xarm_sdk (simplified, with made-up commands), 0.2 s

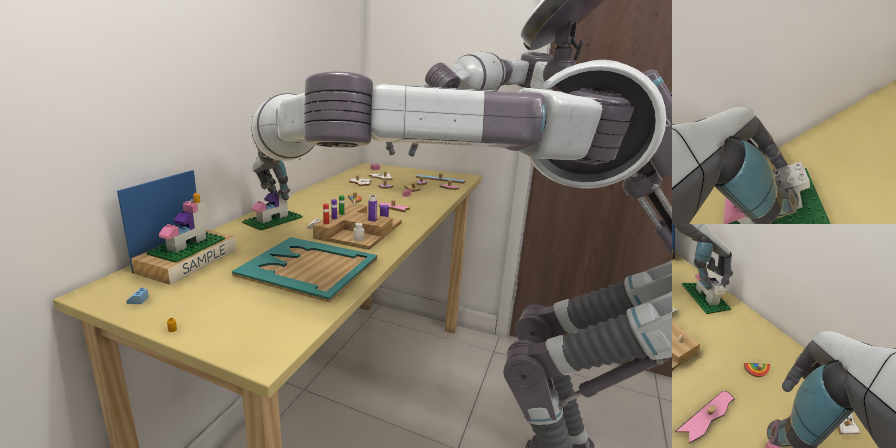R 636 -218 177, 0 1 -100, 99 10 0, 28, tips 21 25 154, 22 91 155, 9 55 93. L 898 123 82, -9 -35 -93, -97 26 0, 15, tips 22 -33 153, 23 -82 154, 9 -56 79. Base. Camera 91 1189 461, 46 -82 -34, -87 -49 -1
right.set_servo_cartesian([636.1, -218.1, 177.5, -179.8, -0.5, 95.8])
right.set_gripper_position(200)
right.move_thumb(21.1, 24.7, 153.7)
right.move_index(22.0, 91.3, 155.1)
right.move_middle(8.6, 54.7, 93.3)
left.set_servo_cartesian([897.7, 123.4, 81.9, -179.8, -21.4, -105.2])
left.set_gripper_position(110)
left.move_thumb(21.9, -33.2, 152.7)
left.move_index(23.0, -82.4, 153.8)
left.move_middle(8.8, -55.8, 78.7)
base.move(0.0, 0.0, 0.0)

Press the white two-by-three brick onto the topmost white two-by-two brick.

right.set_servo_cartesian([636.5, -226.8, 178.6, -179.9, -0.3, 80.1])
right.set_gripper_position(201)
right.move_thumb(21.2, 24.4, 153.7)
right.move_index(22.2, 90.6, 155.4)
right.move_middle(8.5, 54.7, 93.5)
left.set_servo_cartesian([897.1, 123.0, 83.3, -179.8, -21.4, -105.2])
left.set_gripper_position(113)
left.move_thumb(21.9, -32.8, 152.2)
left.move_index(23.0, -83.2, 154.1)
left.move_middle(8.7, -55.8, 78.6)
